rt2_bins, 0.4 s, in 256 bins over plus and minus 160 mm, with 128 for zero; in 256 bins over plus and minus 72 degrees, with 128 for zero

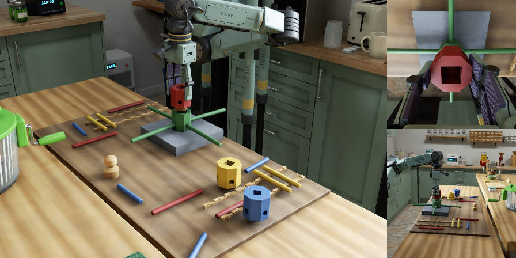R 622 81 160, 0 -1 -100, -48 -88 1, 55. Base. Camera 1746 595 621, -83 -35 -43, -39 92 -1

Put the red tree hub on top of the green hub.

0 128 128 122 128 128 128 155 128 128 128
